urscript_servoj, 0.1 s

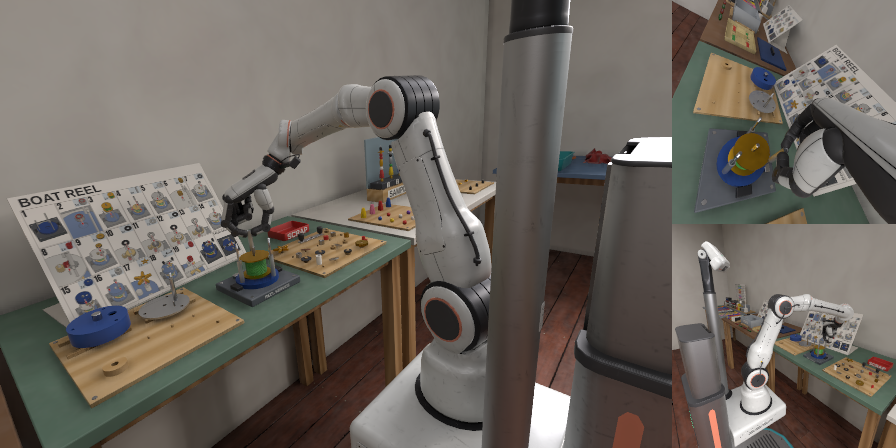R joints 13 17 87 19 81 -108, 651 23 116, 2 7 -100, 52 85 7, 0, tips 25 51 154, 26 79 157, 9 64 89, -15 60 79, -31 60 73. Torso joints 365. Base. Camera -160 533 426, 66 -69 -30, -74 -67 -8
servoj([0.2197, 0.2888, 1.5137, 0.3319, 1.4162, -1.8783])
rq_move(255)
set_thumb([0.025, 0.051, 0.154])
set_index([0.026, 0.079, 0.157])
set_middle([0.009, 0.064, 0.089])
set_ring([-0.015, 0.060, 0.079])
set_little([-0.031, 0.060, 0.073])
set_torso([0.365])
set_base([0.000, 0.000, 0.0000])

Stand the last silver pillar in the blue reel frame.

servoj([0.2199, 0.2982, 1.5651, 0.3707, 1.3577, -1.9038])
set_thumb([0.025, 0.055, 0.152])
set_index([0.027, 0.075, 0.154])
set_ring([-0.015, 0.061, 0.079])
set_little([-0.030, 0.060, 0.073])
set_base([0.000, 0.000, 0.0001])
